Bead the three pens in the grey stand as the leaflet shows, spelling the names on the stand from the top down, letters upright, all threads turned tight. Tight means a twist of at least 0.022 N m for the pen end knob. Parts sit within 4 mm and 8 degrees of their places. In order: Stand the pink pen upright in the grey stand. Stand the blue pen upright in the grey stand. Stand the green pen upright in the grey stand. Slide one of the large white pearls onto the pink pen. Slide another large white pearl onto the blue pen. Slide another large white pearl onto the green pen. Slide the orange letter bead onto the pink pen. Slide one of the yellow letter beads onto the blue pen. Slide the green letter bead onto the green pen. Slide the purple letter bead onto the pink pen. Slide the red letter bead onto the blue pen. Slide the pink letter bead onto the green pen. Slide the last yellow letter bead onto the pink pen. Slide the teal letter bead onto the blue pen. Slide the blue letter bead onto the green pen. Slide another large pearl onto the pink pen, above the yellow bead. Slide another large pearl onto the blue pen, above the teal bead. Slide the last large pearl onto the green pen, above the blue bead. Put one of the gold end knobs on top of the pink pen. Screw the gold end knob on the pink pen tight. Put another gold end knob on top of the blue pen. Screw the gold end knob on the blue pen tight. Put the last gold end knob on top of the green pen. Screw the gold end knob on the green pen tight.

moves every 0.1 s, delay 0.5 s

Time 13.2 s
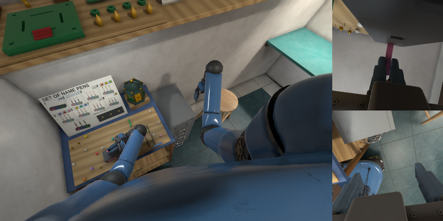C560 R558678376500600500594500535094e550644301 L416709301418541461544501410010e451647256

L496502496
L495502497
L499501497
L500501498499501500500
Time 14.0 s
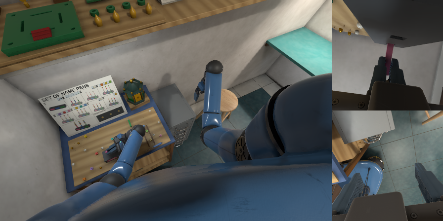C560 R558678376500600500594500535094e550644301 L415710301419543461544501410010e450647254

L500502499502501496500
L500502500502500496500
L501502501502500497500
L502502501502500497500
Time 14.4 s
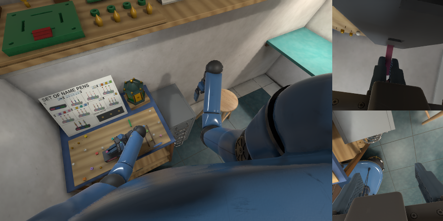C560 R558678376500600500594500535094e550644301 L415710301417543463541501409010e451647253

L502502501502501496500
L501502501502501496500
L501502501501500497500
L502503501501500497500
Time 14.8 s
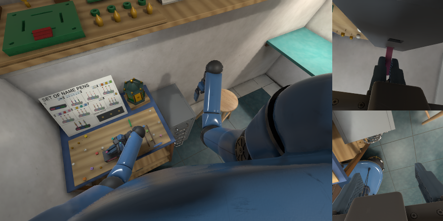C560 R558677377500600500594500535094e551644301 L415711301419547465540501409010e450648251

L501503501502501497500
L501503501502501497500
L501503501501500497500
hold
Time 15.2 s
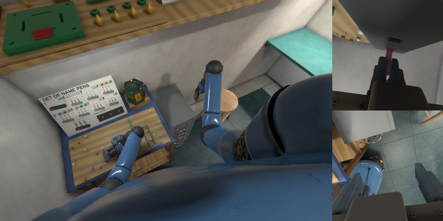C560 R558677377500600500594500535094e550644301 L415712301421551466540502408010e450649249

L500503501
L500502501
hold
L500502500
